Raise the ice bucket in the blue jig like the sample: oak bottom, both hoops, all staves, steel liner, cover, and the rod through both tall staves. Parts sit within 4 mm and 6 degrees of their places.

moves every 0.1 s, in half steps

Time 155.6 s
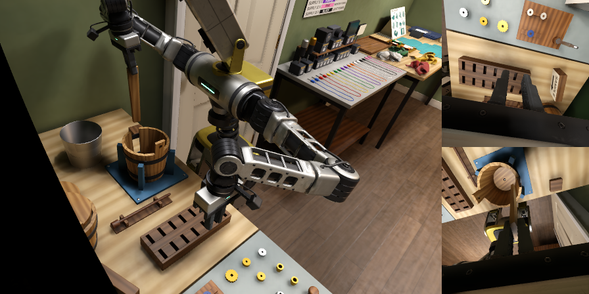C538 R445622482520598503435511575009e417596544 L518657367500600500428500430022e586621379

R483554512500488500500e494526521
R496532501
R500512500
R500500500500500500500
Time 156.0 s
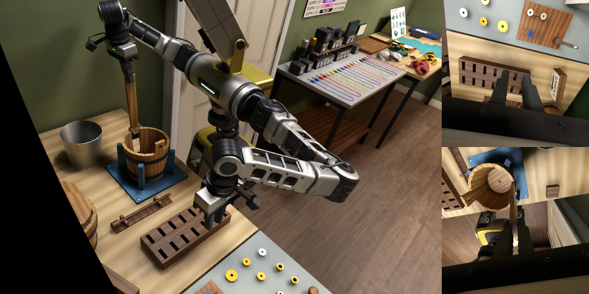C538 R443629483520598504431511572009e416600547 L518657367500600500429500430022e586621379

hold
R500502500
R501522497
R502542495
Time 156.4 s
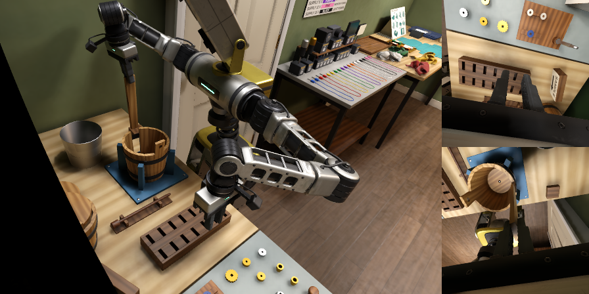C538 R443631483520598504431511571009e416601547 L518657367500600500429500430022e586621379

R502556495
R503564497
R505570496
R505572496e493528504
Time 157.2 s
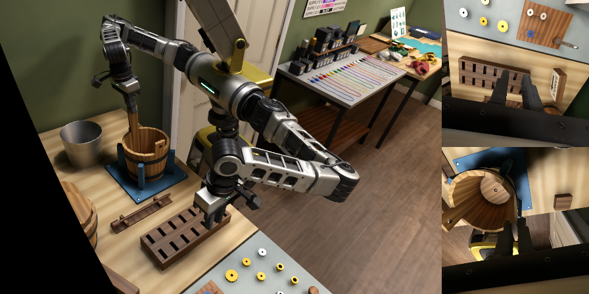C538 R444659481520598504431511572009e413612548 L517657367500600500428500430022e586621379

R501542497
R501538497
R502530499
R502522499
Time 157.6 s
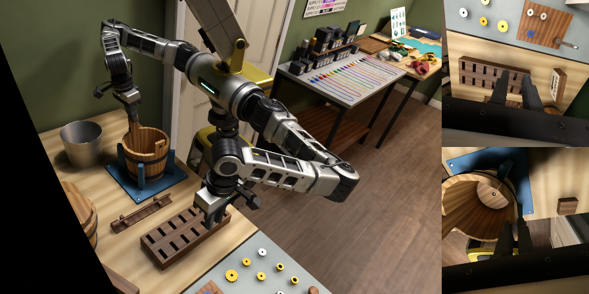C538 R445668481520598504431511572009e412616547 L518657367500600500428500430022e586621379

R500512500
R500504500
hold
hold
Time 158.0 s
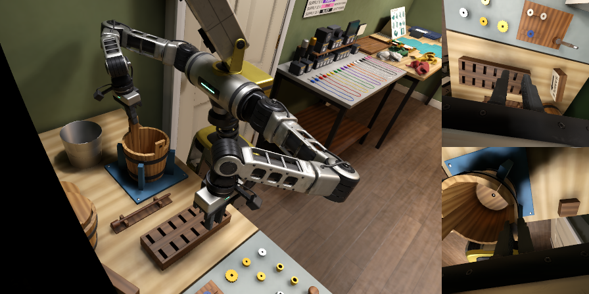C538 R445669481520598504431511572009e412616547 L518657367500600500429500430022e586621379

R500498500500500500513
hold
hold
hold
R498488501
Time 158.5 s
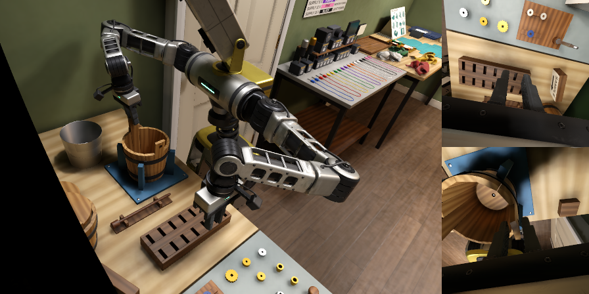C538 R445669481520598504431511572022e412616547 L518657367500600500429500430022e586621379

R495464504
R477464501499506503540
R444490498500518506540
R418516494499526511540e504504518
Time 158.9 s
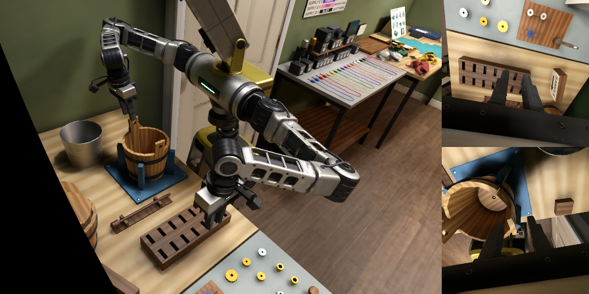C538 R439664481518598503435510575055e413615549 L518657367500600500428500430022e586621379

R404530493500530513529e503506514
R398534493500534513500e501512508
R396536493500534513500e499512504
R401534494501532515500e498506494
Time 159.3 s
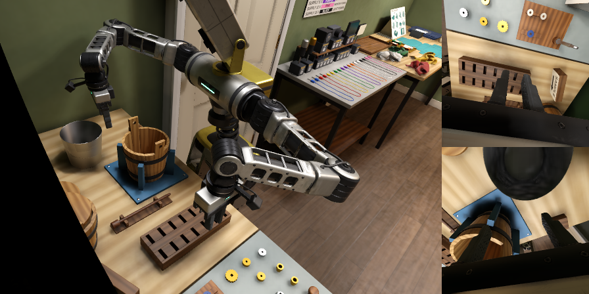C538 R420670479511599500452506587084e413617551 L518657367500600500429500430022e586621379

R407532494503530514500
R418528494502528512500
R433524495501522510500
R456516496500514506500
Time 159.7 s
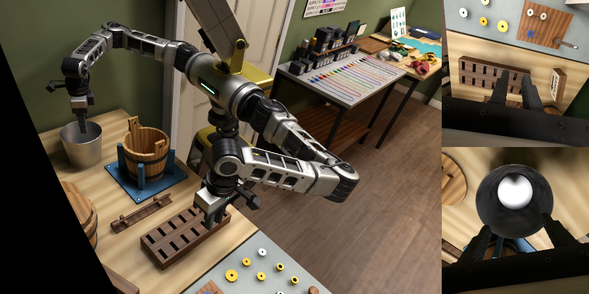C538 R400677477501600500473501596084e412618548 L518657367500600500429500430022e586621379

R480508498
R496500499501502502500
hold
hold
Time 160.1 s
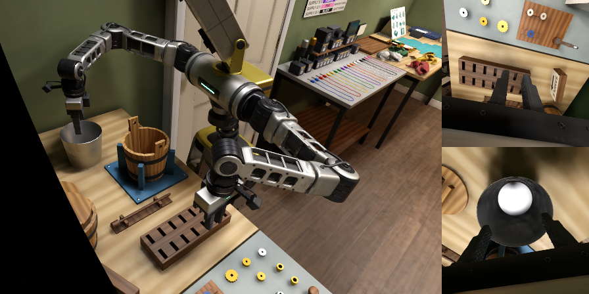C538 R397678477500600500476500597084e412619548 L518657367500600500428500430022e586621379

R502524499
R502548499
R500558500
R499556498
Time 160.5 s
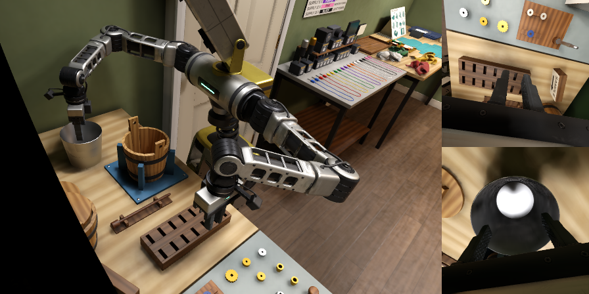C538 R398686477500600500476500597084e412622547 L518657367500600500428500430022e586621379

R500556500
R500556500
R500552500
R500546500
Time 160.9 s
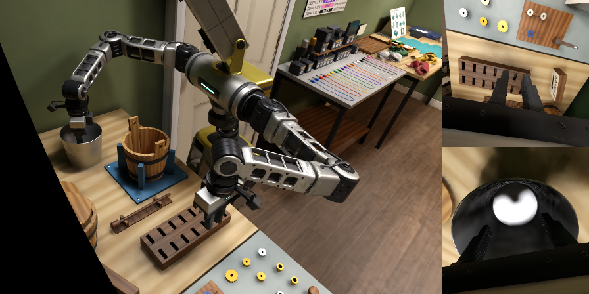C538 R398698477500600500476500597084e411627546 L518657367500600500428500430022e586621379

R500528500
R500510500500500500522
R500498500
hold
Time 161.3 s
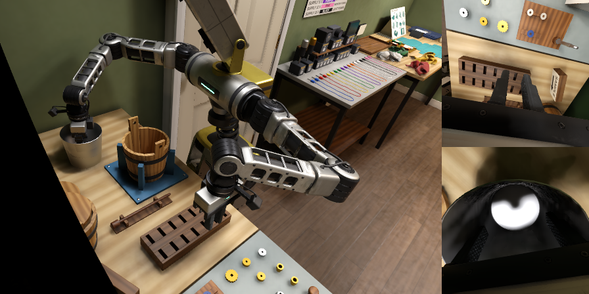C538 R398701477500600500476500597098e411628545 L518657367500600500428500430022e586621379

R500496500
R500490500
R500468500500496500500
R500440500500492500500
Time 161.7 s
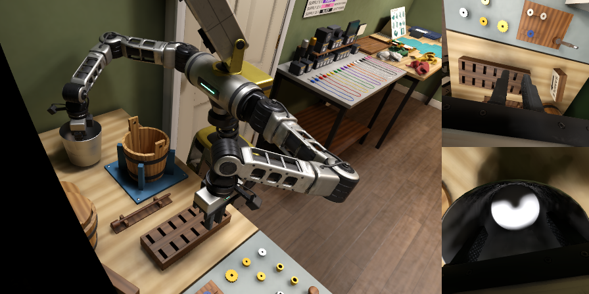C538 R397697477500600500474500596098e411627546 L517657367500600500429500430022e586621379

R502414499500486500500e503460508
R501398497500480500500 Le498496501
R499388498500476500500
R500386500500476500500
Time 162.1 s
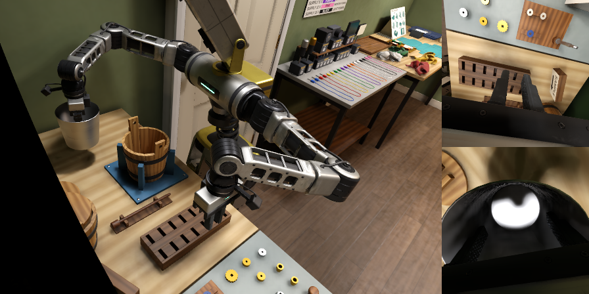C538 R398675477500600500459500591098e412618547 L517657367500600500429500430022e586621379

R503388501500476500500
R508388497500474500500
R523392494500472500500
R544402491500470500500
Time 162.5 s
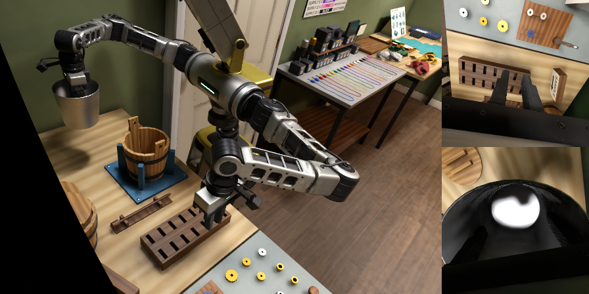C538 R401652476500600500442500581098e413611547 L517657367500600500428500430022e586621379

R571428486500470500500
R591452482500472500500
R604476477500474500500e504474480
R609490478500474500500
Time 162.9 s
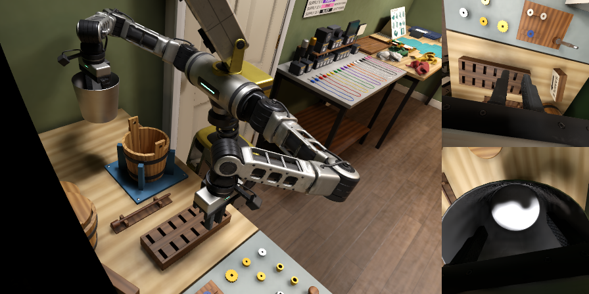C538 R421644473500600500426500567099e414605543 L517657367500600500429500430022e586621379

R611498479500476500500
R610500477500476500500
R610500477499476498500
R607506478499478498500
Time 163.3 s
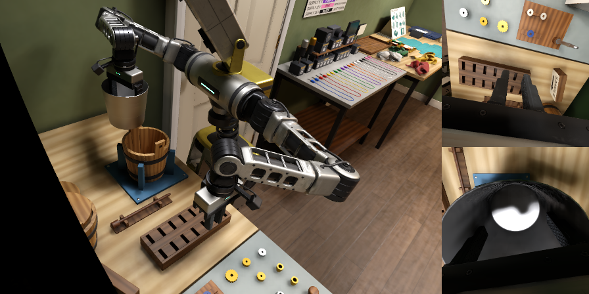C538 R445644469500600500415500553099e414601534 L518657367500600500429500430022e586621379

R593526481500480500500e507484445
R575546485499484498500
R545554491499490498500
R521552495
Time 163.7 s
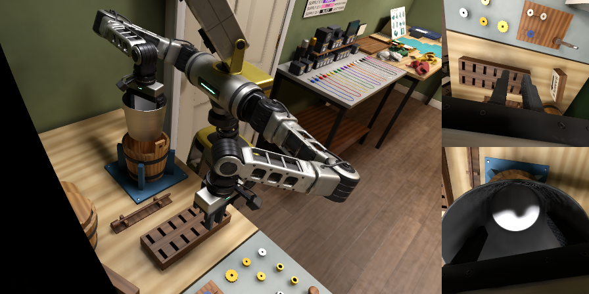C538 R458653466499600500410499544099e415600524 L518657367500600500429500430022e586621379

R508530497
hold
R500498500
hold
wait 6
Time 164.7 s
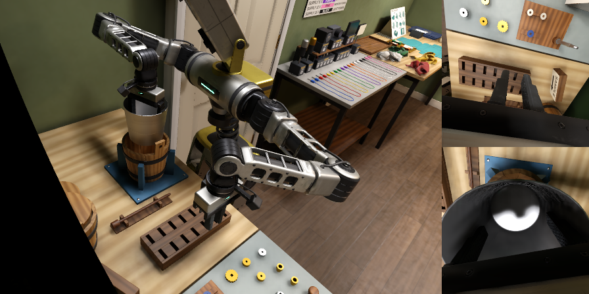C538 R458656466500600500410500544099e414603523 L518657367500600500429500430022e586621379

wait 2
R500502500
R500522500
R500546500
R500564500
